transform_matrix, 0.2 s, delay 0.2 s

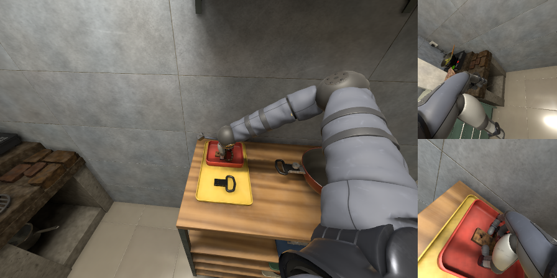R 557 -330 12, 0 0 -100, 82 -57 -1, 14, tips 17 27 107, 18 66 108, 6 45 63, -10 43 56, -22 42 51. L 352 446 257, 0 0 -100, -100 0 0, 96, tips 15 12 123, 21 -106 124, 4 -106 125, -13 -107 122, -28 -104 102. Base. Head -27 39. Camera 126 -39 529, 69 -35 -63, -45 -89 0
right matrix: 0.566 0.824 -0.004 0.557 0.824 -0.566 0.003 -0.330 0.000 -0.005 -1.000 0.012; gripper: 0.014; thumb: 0.017 0.027 0.107; index: 0.018 0.066 0.108; middle: 0.006 0.045 0.063; ring: -0.010 0.043 0.056; little: -0.022 0.042 0.051
left matrix: -0.002 -1.000 -0.002 0.352 -1.000 0.002 -0.004 0.446 0.004 0.002 -1.000 0.257; gripper: 0.096; thumb: 0.015 0.012 0.123; index: 0.021 -0.106 0.124; middle: 0.004 -0.106 0.125; ring: -0.013 -0.107 0.122; little: -0.028 -0.104 0.102
base: 0.000 0.000 0.000
head: -0.470 0.681

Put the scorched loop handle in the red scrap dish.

right matrix: 0.567 0.824 0.002 0.558 0.824 -0.567 0.000 -0.329 0.001 0.002 -1.000 0.012; gripper: 0.020; thumb: 0.016 0.021 0.107; index: 0.017 0.072 0.108; middle: 0.006 0.044 0.064; ring: -0.010 0.043 0.057; little: -0.021 0.041 0.051
left matrix: -0.002 -1.000 -0.002 0.352 -1.000 0.002 -0.004 0.447 0.004 0.002 -1.000 0.257
base: 0.000 0.000 0.001
